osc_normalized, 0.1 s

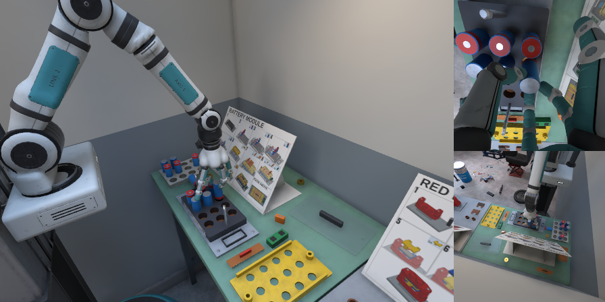R 515 -28 110, 0 0 -100, 67 -74 0, 26, tips 0 -20 147, 89 -29 145, 13 18 146, -13 17 147, -100 -33 140. Base. Camera 234 -721 656, 38 78 -49, 87 -48 -10

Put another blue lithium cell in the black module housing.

[0.001, 0.001, -0.013, 0.000, 0.000, 0.000, 0.86, 0.000, 0.000, 0.000, 0.000, 0.000, 0.000, 0.000, 0.000, 0.000, 0.000, 0.000, 0.000, 0.000, 0.000, 0.000, 0.000, 0.000, 0.000]
